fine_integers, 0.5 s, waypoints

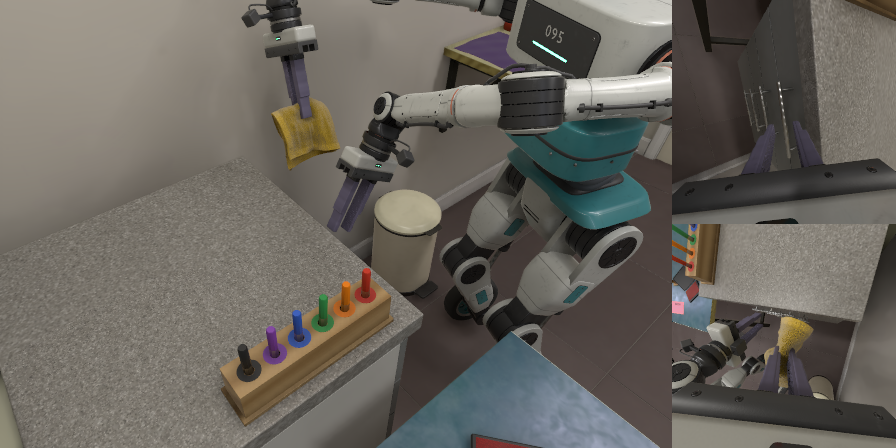R 593 -176 1011, -4 39 -92, 35 -86 -37, 12. L 569 7 837, 48 18 -86, 81 30 51, 34. Base. Camera 815 705 1517, -24 -70 -68, -95 32 0
59278,-17574,101131,-26971,-5056,-484,1200,56915,730,83710,15801,22758,6309,3385,0,0,0

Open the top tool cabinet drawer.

59291,-17609,101106,-26942,-5113,-481,676,57580,585,82380,15869,22650,6292,3385,8,1,0
